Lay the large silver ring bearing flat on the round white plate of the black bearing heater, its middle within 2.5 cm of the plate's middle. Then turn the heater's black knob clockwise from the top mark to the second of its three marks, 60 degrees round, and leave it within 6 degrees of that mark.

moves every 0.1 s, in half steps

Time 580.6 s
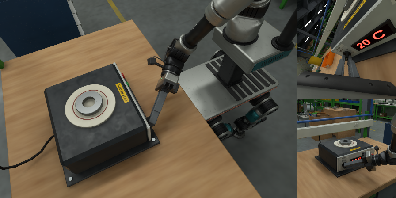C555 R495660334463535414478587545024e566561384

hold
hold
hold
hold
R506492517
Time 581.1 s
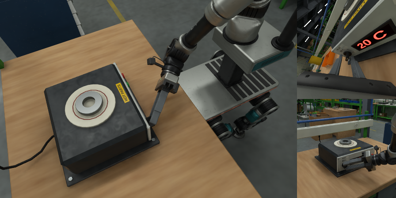C555 R495661334463535414478587545034e566561384

R515478533500500500515
R522452552
R524430557500500500540e531434559
R521408550500500500540e547420576
R516396535500500500540e557416592
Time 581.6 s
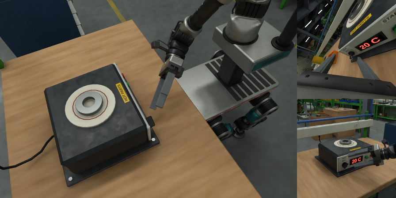C555 R499648344463535414478586545099e571550393

R511398522500500500528e555420597
R506410515500500500519e547434593
R504432511e535454574
R503452507
R501472504
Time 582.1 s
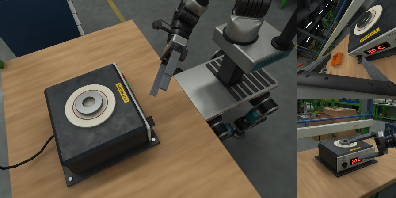C555 R501632347463535414478586545128e580537411

hold
hold
hold
hold
hold
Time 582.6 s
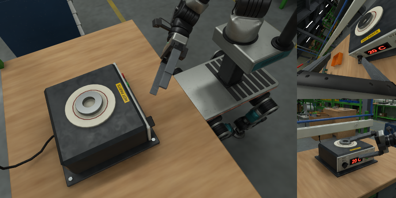C555 R501630347463535414478587545128e581536413

hold
hold
hold
hold
hold
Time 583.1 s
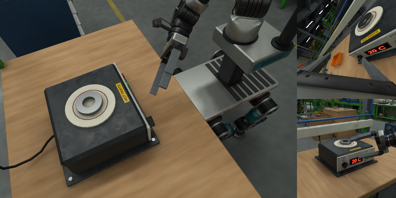C555 R501630347463535414478587545128e581536413

done
